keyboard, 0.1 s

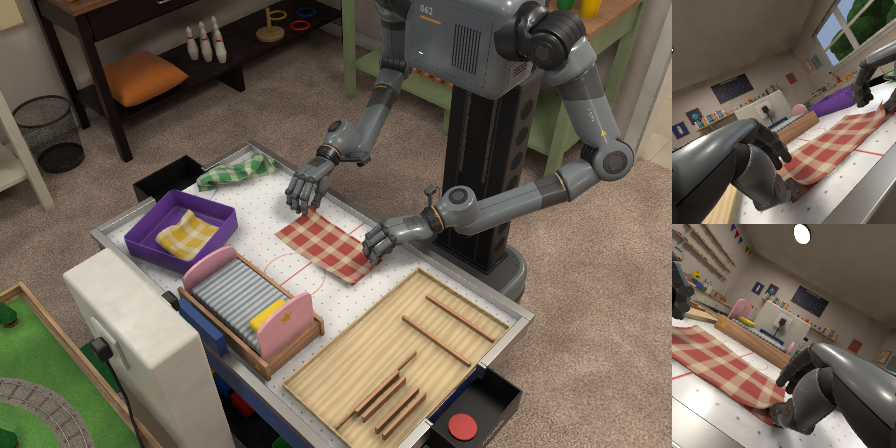R -114 1040 1148, -26 81 -53, -54 -58 -61, 24, tips 16 26 123, 25 67 124, 6 67 125, -14 67 121. L 49 1036 991, -58 81 -9, 73 56 39, 25, tips 17 -26 123, 25 -67 124, 6 -67 124, -14 -67 121. Base. Camera 1070, -3 69 72, 100 4 0

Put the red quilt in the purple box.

R> d1 r4 w1 x1 L> d1 r3 w1
